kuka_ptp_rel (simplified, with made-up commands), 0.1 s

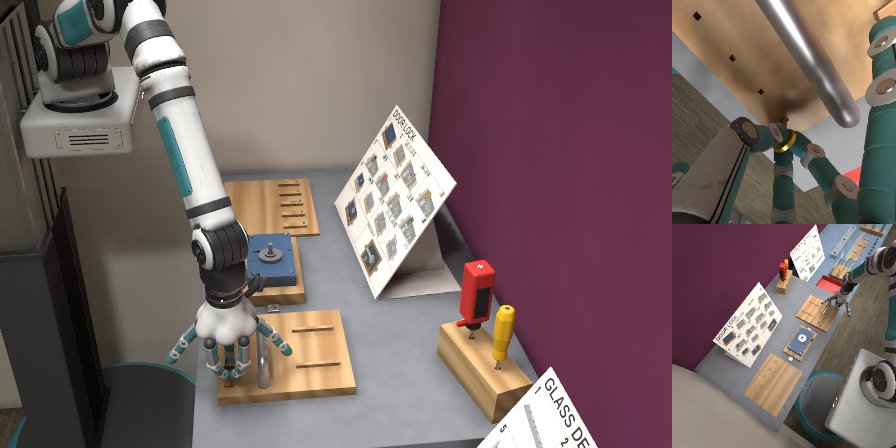R joints 61 57 91 0 32 30, 332 -496 880, 0 0 -100, -2 -100 0, 1, tips 0 -8 145, 99 -32 140, 6 7 147, -6 7 147, -100 -32 140. Torso joints 826. Base. Camera 360 -1421 1713, 14 85 -51, 99 -15 2

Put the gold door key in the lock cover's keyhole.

PTP_REL {A1 0.00, A2 -0.19, A3 0.10, A4 0.00, A5 0.09, A6 0.00}
GRIP(0.0)
SET_index({index_x -0.9, index_y 0.0, index_z -0.1})
SET_little({little_x 2.7, little_y 0.7, little_z 1.3})
